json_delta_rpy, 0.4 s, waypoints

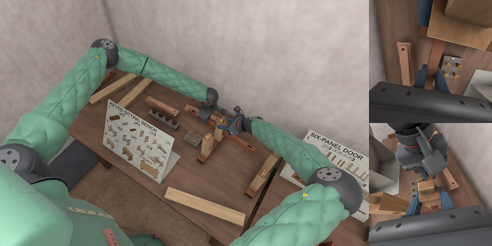R 834 115 184, -9 76 -64, 99 12 0, 40. L 823 208 125, 0 0 -100, -99 -12 0, 20. Base. Camera 234 -222 1193, 38 40 -83, 71 -70 -1

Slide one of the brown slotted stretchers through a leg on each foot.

{"right": {"position": {"x": -0.3, "y": -0.2, "z": 0.2}, "rotation": {"roll": 0.1, "pitch": 0.1, "yaw": 0.2}, "grip": 0.00}, "left": {"position": {"x": 0.3, "y": -0.1, "z": 0.4}, "rotation": {"roll": -0.1, "pitch": 0.0, "yaw": 0.1}, "grip": 0.31}}
